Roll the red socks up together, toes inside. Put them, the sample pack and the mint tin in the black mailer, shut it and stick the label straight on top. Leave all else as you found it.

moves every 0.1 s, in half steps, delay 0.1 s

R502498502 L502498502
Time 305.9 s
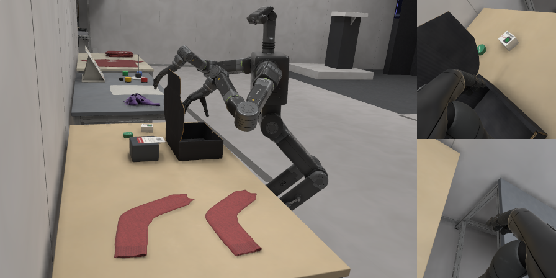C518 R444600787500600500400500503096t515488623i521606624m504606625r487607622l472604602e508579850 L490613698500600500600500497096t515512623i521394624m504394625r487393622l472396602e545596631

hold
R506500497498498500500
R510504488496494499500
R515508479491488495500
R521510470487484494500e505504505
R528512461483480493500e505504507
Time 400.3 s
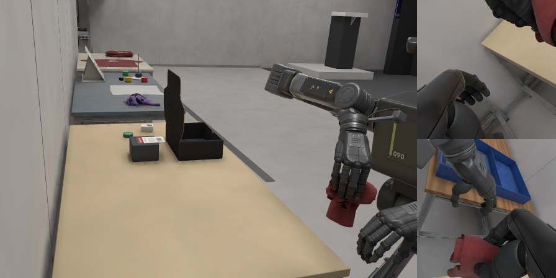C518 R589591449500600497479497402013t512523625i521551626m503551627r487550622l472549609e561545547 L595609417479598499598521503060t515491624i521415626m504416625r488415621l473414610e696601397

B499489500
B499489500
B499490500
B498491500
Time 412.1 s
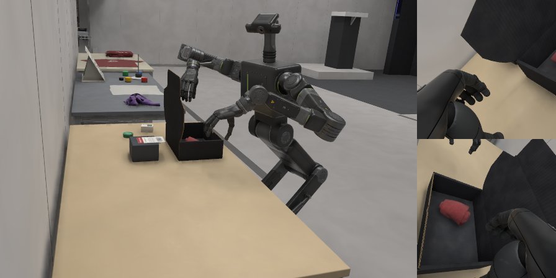C518 R484594705499600494481494402084t515498624i521596626m504596625r487597622l472596607e473553809 L515609606479598499598521503060t515491624i521415626m504416625r488415621l473414610e622594604

R477494607500494498500
R475524593496490499500
R470560578494486501500
R466584562492484501500
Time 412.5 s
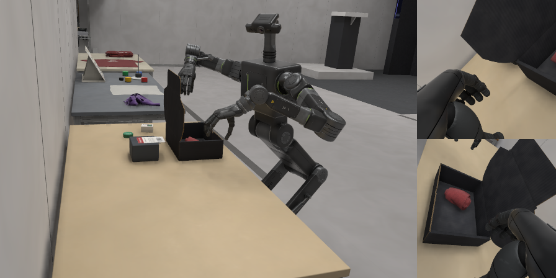C518 R480592725499600493485493401084t515498624i521596626m504596625r487597622l472596607e485561829 L515609606479598499598521503060t515491624i521415626m504416625r488415621l473414610e622594604

R460596551492482501500
R445588535494484501500 L500498500
R428576518494486501500
R408562497496490501500
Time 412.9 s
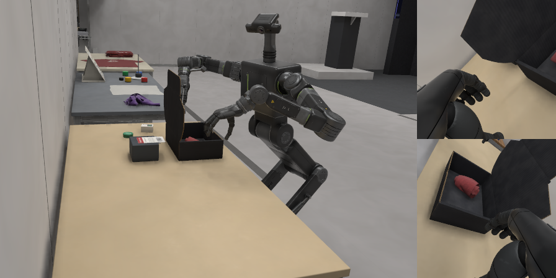C518 R471611736500599487497487401084t515498624i521596626m504596625r487597622l472596607e494569839 L516609606479598499598521503060t515491624i521415626m504416625r488415621l473414610e622594604

R396552483496492501500
R390546474496494501500e442498443
R388542472496496501500e441500435
R388540474496496503500e442502431
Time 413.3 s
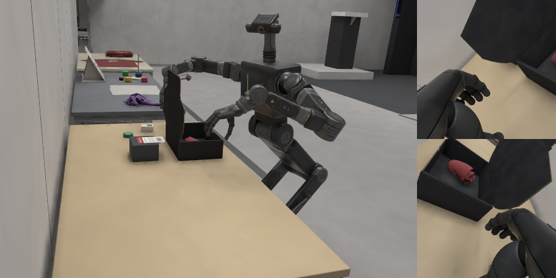C518 R451621733502599484502484401084t515498624i521596626m504596625r487597622l472596607e484569829 L515609606479598499598521503060t515491624i521415626m504416625r488415621l473414610e622594604

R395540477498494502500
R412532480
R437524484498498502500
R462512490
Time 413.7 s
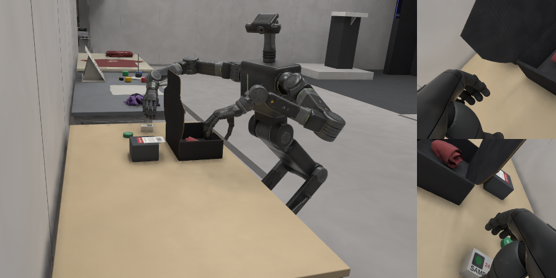C518 R433628729502599483505483402084t515498624i521596626m504596625r487597622l472596607e477571819 L515609606479598499598521503060t515491624i521415626m504416625r488415621l473414610e622594604

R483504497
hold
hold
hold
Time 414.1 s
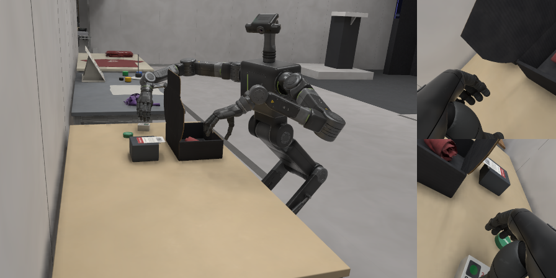C518 R428630727501598483505483402084t515498624i521596626m504596625r487597622l472596607e475573815 L515609606479598499598521503060t515491624i521415626m504416625r488415621l473414610e622594604

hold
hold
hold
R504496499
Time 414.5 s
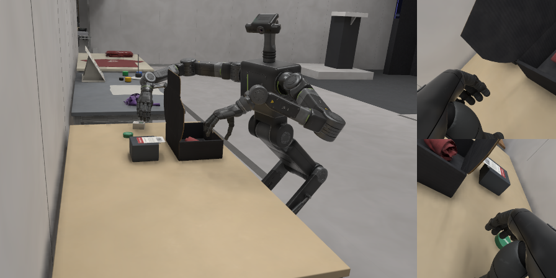C518 R428630727501598483505483402084t515498624i521596626m504596625r487597622l472596607e475573815 L515609606479598499598521503060t515491624i521415626m504416625r488415621l473414610e622594604

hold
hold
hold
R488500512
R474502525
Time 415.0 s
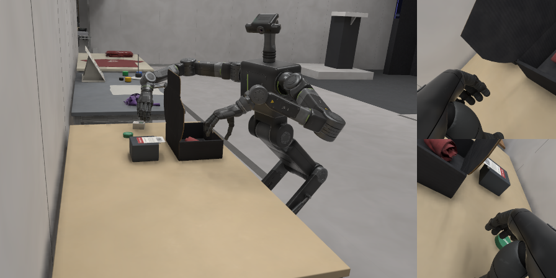C518 R428630727501598483505483402084t515498624i521596626m504596625r487597622l472596607e475573815 L515609606479598499598521503060t515491624i521415626m504416625r488415621l473414610e622594604

R455504544
R446504554
R448504551
R460502539e491500485
